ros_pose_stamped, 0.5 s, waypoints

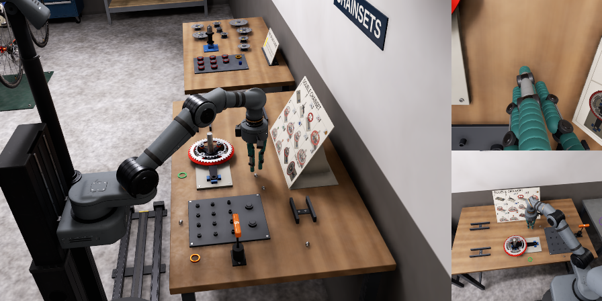R 623 264 45, 0 1 -100, 67 75 1, 24. Base. Camera 449 -1100 1070, 4 82 -57, 100 -8 -5
pose: {position: {x: 0.6232, y: 0.2645, z: 0.0449}, orientation: {x: -0.357, y: -0.934, z: -0.003, w: 0.000}}
gripper: {position: 0.0242}
base: {forward: 0.0000, left: 0.0000, turn_left: 0.000}

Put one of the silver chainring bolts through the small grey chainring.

pose: {position: {x: 0.6214, y: 0.2627, z: 0.0134}, orientation: {x: -0.364, y: -0.931, z: -0.003, w: 0.001}}
